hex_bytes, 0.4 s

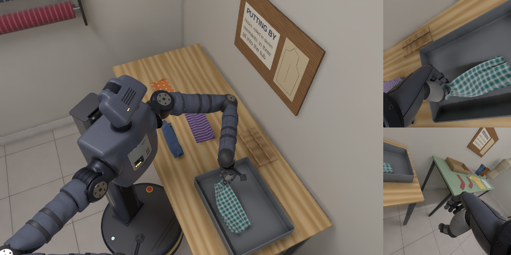R -92 1193 221, 12 99 4, 92 -10 -37, 40, tips 15 19 124, 21 74 125, 4 74 125, -13 75 122, -27 77 109. L 171 1295 662, -33 90 -28, -69 -44 -57, 0, tips 13 -46 121, 17 -58 126, 3 -55 125, -12 -50 122, -27 -52 109. Base. Camera 1414, 1 79 61, 100 -1 0

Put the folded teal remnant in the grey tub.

80080080080080080095F80080080080080080080080080080080080080080080075D8A18BF78289E827FFF800800800800800800800800800800800800800800800800800800
